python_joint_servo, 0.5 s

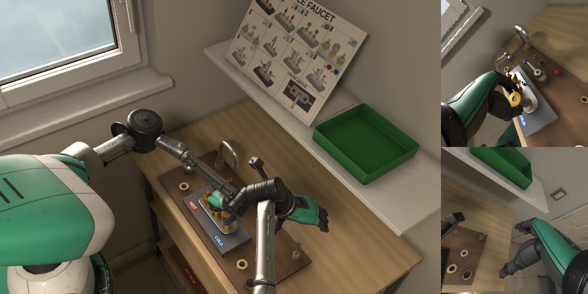R joints 101 17 -87 84 -117 82 -112, 570 27 327, 0 0 -100, 100 0 0, 96, tips 15 -12 123, 21 106 124, 4 106 125, -13 107 122, -28 104 102. L joints 85 40 -98 95 66 -110 155, 470 241 129, 2 0 -100, 16 -99 0, 30, tips 15 -23 124, 24 -68 125, 6 -69 126, -10 -43 55, -22 -42 51. Torso joints 303. Base. Camera 195 -479 1237, 22 65 -73, 95 -31 2
right.servo_j([1.769, 0.298, -1.511, 1.470, -2.051, 1.428, -1.950])
right.gripper.move(0.096)
right.move_thumb(0.015, -0.012, 0.123)
right.move_index(0.021, 0.106, 0.124)
right.move_middle(0.004, 0.106, 0.125)
right.move_ring(-0.013, 0.107, 0.122)
right.move_little(-0.028, 0.104, 0.102)
left.servo_j([1.481, 0.692, -1.711, 1.656, 1.146, -1.928, 2.714])
left.gripper.move(0.030)
left.move_thumb(0.015, -0.023, 0.124)
left.move_index(0.024, -0.068, 0.125)
left.move_middle(0.006, -0.069, 0.126)
left.move_ring(-0.010, -0.043, 0.055)
left.move_little(-0.022, -0.042, 0.051)
torso.move(0.303)
base.move(0.000, 0.000, 0.000)

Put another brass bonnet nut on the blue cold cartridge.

left.servo_j([1.463, 0.681, -1.717, 1.638, 1.138, -1.918, 2.720])
left.gripper.move(0.016)
left.move_thumb(0.016, -0.039, 0.121)
left.move_index(0.022, -0.061, 0.123)
left.move_middle(0.006, -0.060, 0.123)
left.move_ring(-0.010, -0.043, 0.056)
left.move_little(-0.021, -0.042, 0.051)
